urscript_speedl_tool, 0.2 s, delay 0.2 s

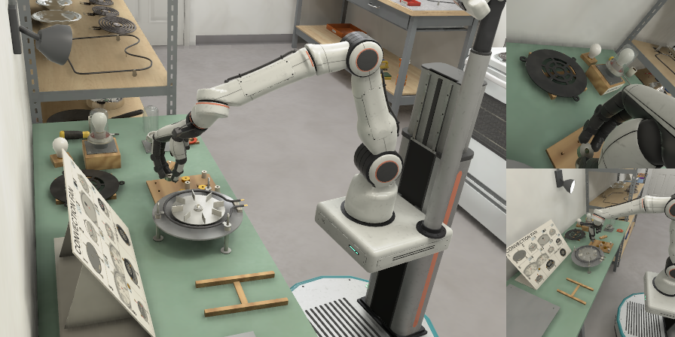R -176 824 1430, -1 100 -1, -77 0 64, 18, tips 21 47 176, 34 86 178, 9 86 178, -14 61 80, -31 59 72. Base. Camera 919, 4 48 88, 100 -8 0

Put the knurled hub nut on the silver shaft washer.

speedl(in_tool([0.057, -0.101, -0.056, -0.01, -0.03, -0.95]), a=5)
rq_move(250)
set_thumb([0.000, 0.000, 0.000])
set_index([0.000, 0.000, 0.000])
set_middle([0.000, 0.000, 0.000])
set_ring([0.000, 0.000, 0.000])
set_little([0.000, 0.000, 0.000])
set_base([0.000, 0.000, 0.00])
